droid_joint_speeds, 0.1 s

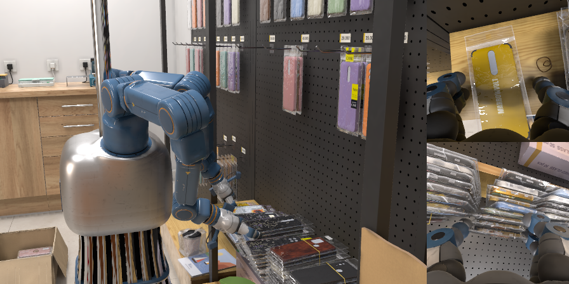R joints 72 67 8 125 -54 -60 -137, 350 -334 99, 86 9 -50, -17 98 -12, 73, tips 0 -48 116, 16 45 118, -15 49 118. L joints -50 100 -39 112 -2 -35 138, 435 61 31, 52 2 -85, -9 -99 -8, 98, tips 0 63 115, 15 -57 117, -15 -58 117. Torso joints 104. Camera -77 -1513 653, 26 94 -22, 96 -27 -1

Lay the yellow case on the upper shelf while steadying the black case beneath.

[0.00, 0.00, 0.00, 0.00, 0.00, 0.00, 0.00, 0.37, 0.000, -0.028, 0.000, 0.000, 0.000, 0.000, -0.007, 0.020, 0.000, -0.13, -0.29, -0.09, 0.29, -0.22, 0.01, 0.11, 0.18, 0.000, 0.000, 0.000, 0.000, 0.000, 0.000, 0.000, 0.000, 0.000, 0.001]
